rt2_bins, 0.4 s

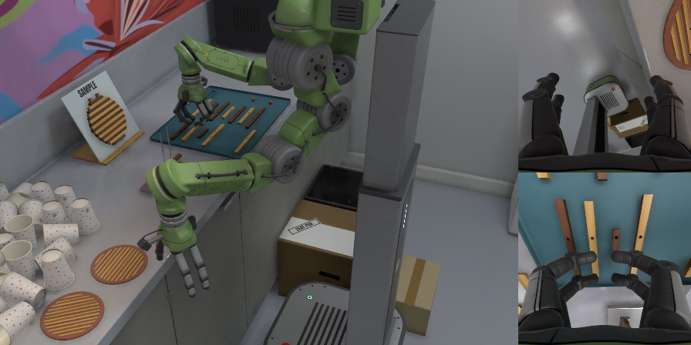R 559 -102 48, -1 5 -100, -100 0 1, 17, tips 18 -17 131, 18 16 131, -18 17 131, -18 -17 131. L 251 518 43, 0 0 -100, 87 -50 0, 126, tips 18 74 147, 18 -74 147, -18 -74 147, -18 74 147. Base. Camera -308 1288 940, 34 -75 -56, -92 -40 -3

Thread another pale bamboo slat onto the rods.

0 141 88 110 130 127 128 219 128 128 128 128 128 128 128 128 128 128 128 128 128 128 128 128 128 128 0 128 128 128 128 128 128 128 128 128 128 128 128 128 128 128
